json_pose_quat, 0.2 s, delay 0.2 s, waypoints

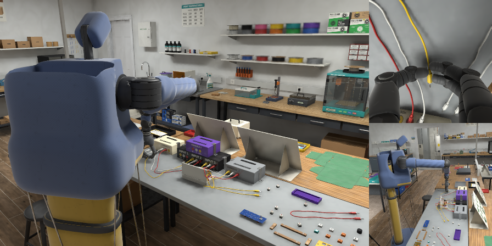R 778 19 23, 1 0 -100, 27 96 1, 3, tips 0 -15 158, 15 6 160, -15 14 161. Base. Camera -1071 -642 890, 93 19 -30, 20 -98 -1
{"arm": {"position": [0.778, 0.019, 0.023], "rotation": [0.003, 0.138, 0.990, 0.002], "gripper": 0.003, "thumb": [0.000, -0.015, 0.158], "index": [0.015, 0.006, 0.160], "middle": [-0.015, 0.014, 0.161]}, "base": [0.000, 0.000, 0.000]}

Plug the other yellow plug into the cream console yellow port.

{"arm": {"rotation": [0.002, 0.134, 0.991, 0.002], "gripper": 0.000, "thumb": [0.000, -0.014, 0.157], "index": [0.015, 0.005, 0.159], "middle": [-0.015, 0.012, 0.160]}}
